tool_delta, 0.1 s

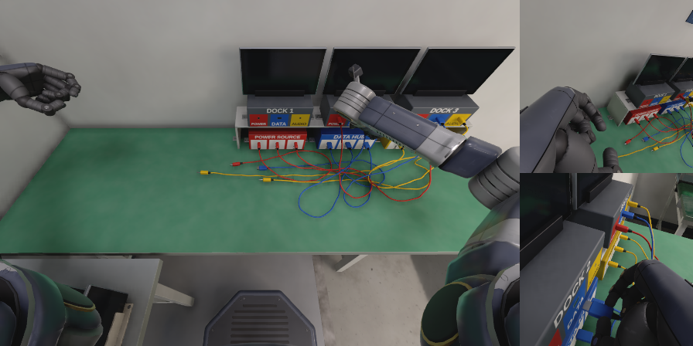R 325 462 514, 1 88 47, 100 -2 1, 5, tips 18 32 106, 18 60 108, 6 45 63, -10 43 57, -22 41 51. L -384 267 373, 81 56 -16, -19 0 -98, 12, tips 18 -28 107, 17 -66 108, 6 -43 74, -10 -40 66, -21 -39 59. Base. Head 0 54. Camera 1407, 0 81 59, 100 0 0

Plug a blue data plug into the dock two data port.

R507499503500499500495t500503499i501495497m500500500r500500500l500500500 L500500500t500500501i500500500m500500500r500500500l500500499 B500500500 E499499
